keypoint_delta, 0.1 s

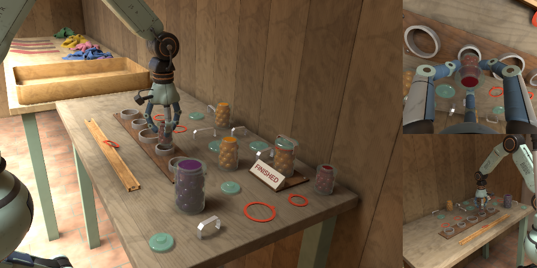R -102 409 921, 0 100 0, -30 0 95, 39, tips 0 -27 146, 23 13 146, -24 15 146. Base. Camera 491, 1 42 91, 100 -2 0

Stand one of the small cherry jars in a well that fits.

R500502496495501518504499490t500525488i469484481m531481480
